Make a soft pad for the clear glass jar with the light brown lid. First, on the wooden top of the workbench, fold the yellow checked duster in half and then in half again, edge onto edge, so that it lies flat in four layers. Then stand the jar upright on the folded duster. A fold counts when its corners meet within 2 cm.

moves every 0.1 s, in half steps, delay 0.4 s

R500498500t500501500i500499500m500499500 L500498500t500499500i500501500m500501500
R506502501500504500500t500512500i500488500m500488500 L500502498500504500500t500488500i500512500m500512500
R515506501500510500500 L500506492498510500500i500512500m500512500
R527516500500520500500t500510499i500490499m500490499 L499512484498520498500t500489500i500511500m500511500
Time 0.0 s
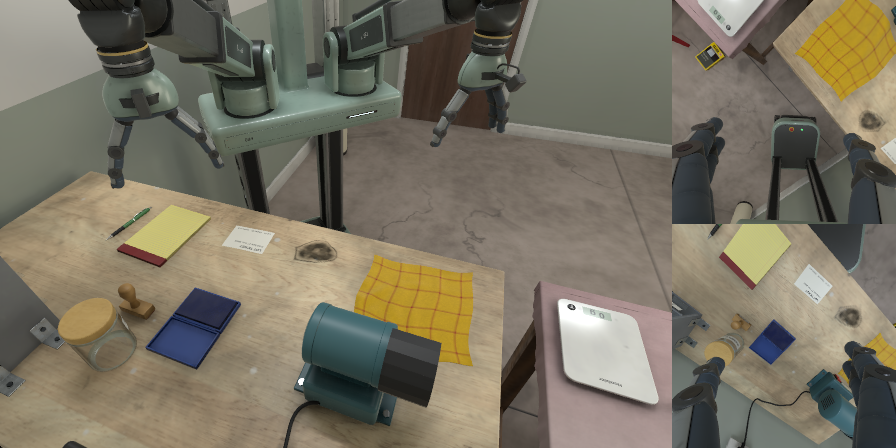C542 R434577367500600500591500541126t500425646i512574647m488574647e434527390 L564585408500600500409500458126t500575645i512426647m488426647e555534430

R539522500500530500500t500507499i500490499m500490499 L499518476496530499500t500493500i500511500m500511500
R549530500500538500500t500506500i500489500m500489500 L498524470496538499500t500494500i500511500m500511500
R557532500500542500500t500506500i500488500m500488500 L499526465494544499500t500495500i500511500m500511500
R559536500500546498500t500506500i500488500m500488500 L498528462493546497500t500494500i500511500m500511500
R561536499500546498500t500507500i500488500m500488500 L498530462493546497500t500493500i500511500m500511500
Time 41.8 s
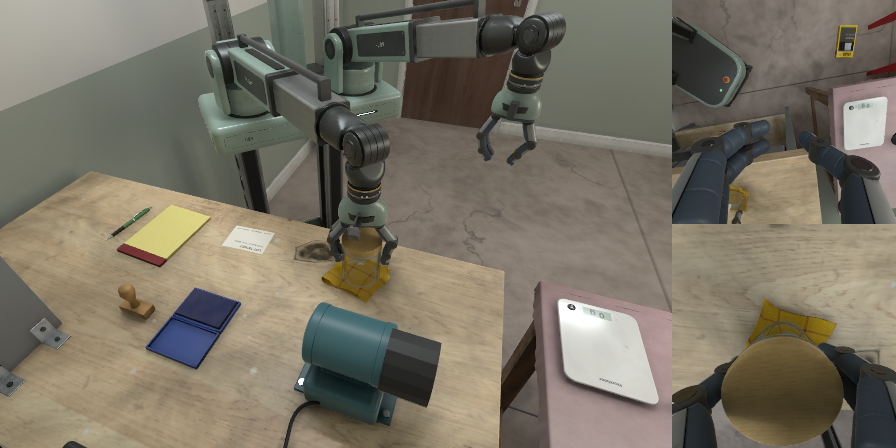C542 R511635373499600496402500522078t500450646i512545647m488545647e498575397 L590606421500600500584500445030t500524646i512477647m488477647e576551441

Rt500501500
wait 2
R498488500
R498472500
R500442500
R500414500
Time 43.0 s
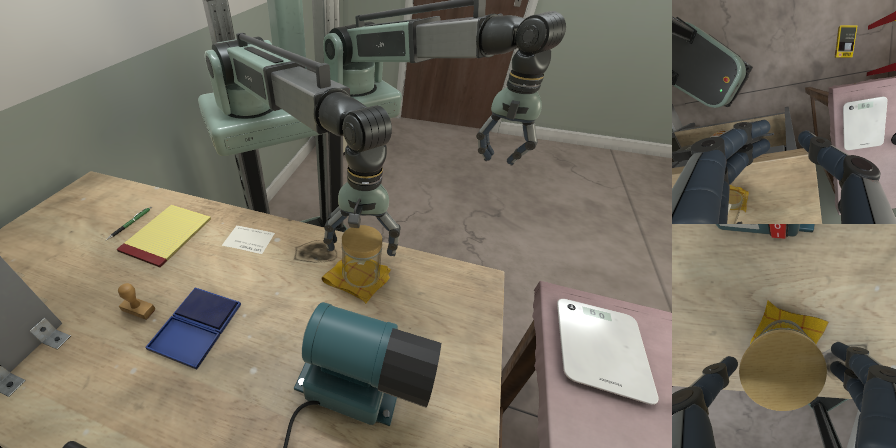C542 R511628373499600496402500522102t500440646i512559647m488559647e498569397 L590606421500600500584500445030t500524646i512477647m488477647e576551441

R369470491504500499500
R369480491504500499500
R373482490
R392486492504500501500
R415488494
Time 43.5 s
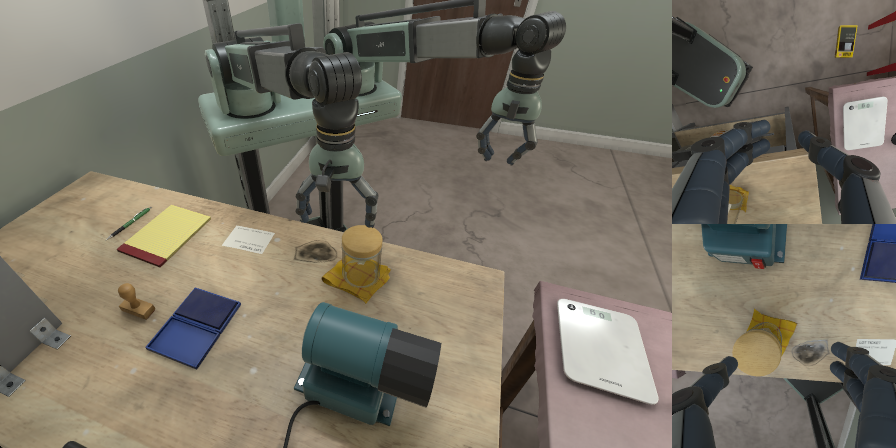C542 R499608372500600497402500522102t500440646i512559647m488559647e488552396 L590606421500600500584500445030t500524646i512477647m488477647e576551441

R446492497
R473494498
hold
R498498500
hold
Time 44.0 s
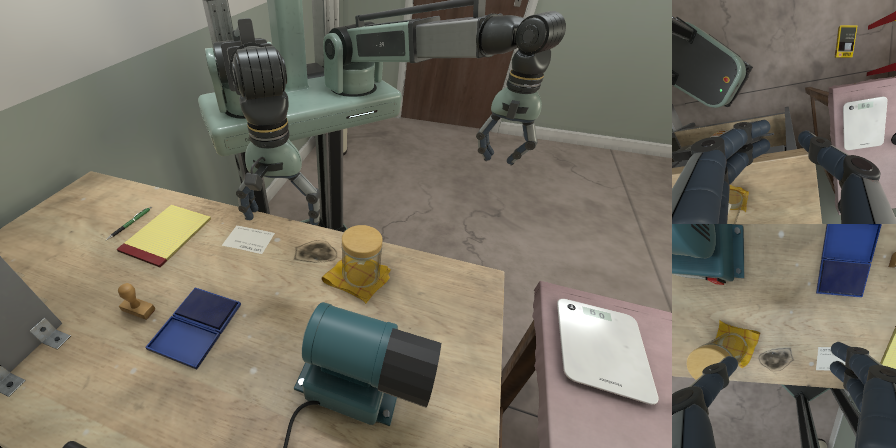C542 R473604370500600500402500522102t500440646i512559647m488559647e467550394 L589606421500600500584500445030t500524646i512477647m488477647e576551441

hold
hold
hold
R502498500
hold
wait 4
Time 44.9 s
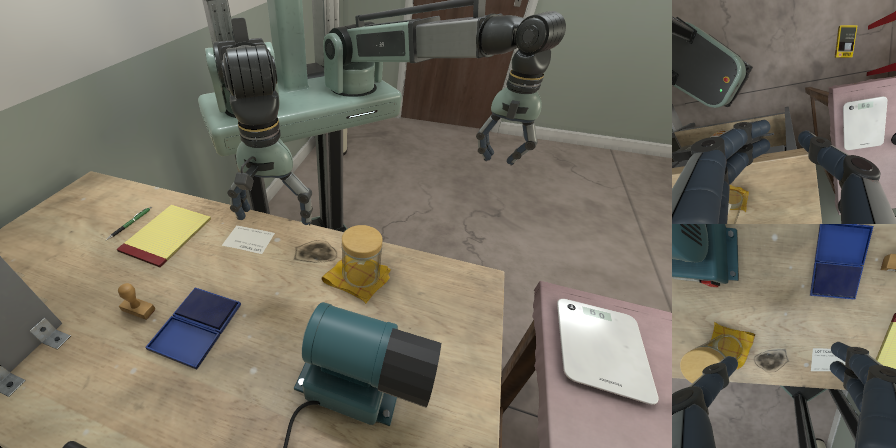C542 R471604370500600500402500522102t500440646i512559647m488559647e465549394 L589606421500600500584500445030t500524646i512477647m488477647e576551441

hold
hold
hold
hold
hold
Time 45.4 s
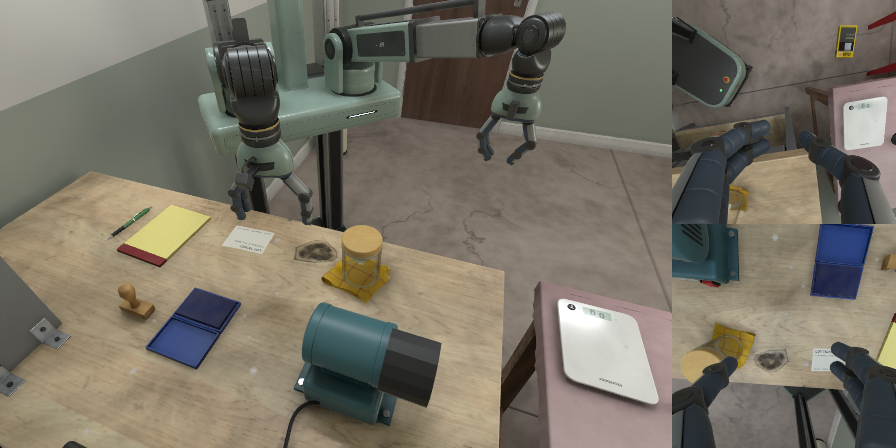C542 R471604370500600500402500522102t500440646i512559647m488559647e465549393 L590606421500600500584499445030t500524646i512477647m488477647e576551441

hold
hold
hold
hold
hold
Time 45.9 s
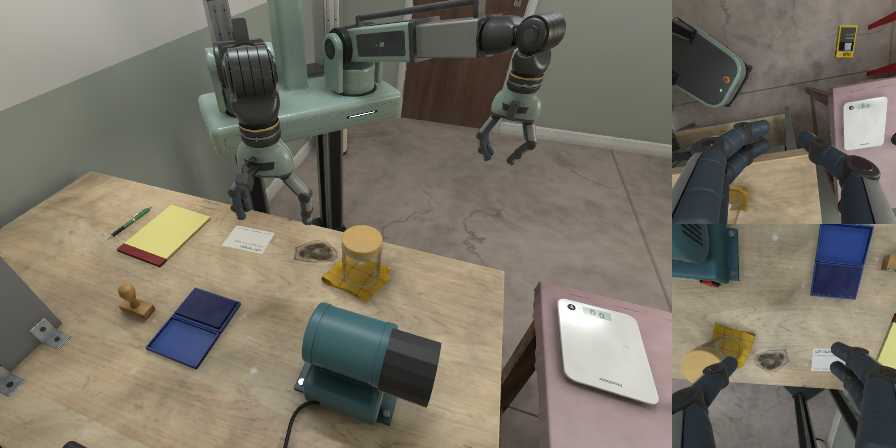C542 R471604370500600500402500522102t500440646i512559647m488559647e465549393 L590606421500600500584500445030t500524646i512477647m488477647e576551441

done
